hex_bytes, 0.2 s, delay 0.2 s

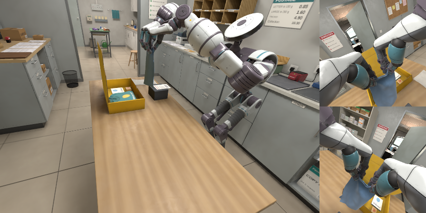R -63 176 1014, -7 96 -26, -79 -21 -57, 0, tips 20 50 153, 31 64 155, 4 63 154. L -37 178 948, -24 96 13, 96 21 19, 0, tips 19 -50 154, 30 -65 156, 5 -65 154. Base. Camera 525, 4 52 86, 100 -7 0

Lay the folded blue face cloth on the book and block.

800800800800800800FFF800800800800800800800800800800800800800800800FEE80080080080080080080080080080C6CE806
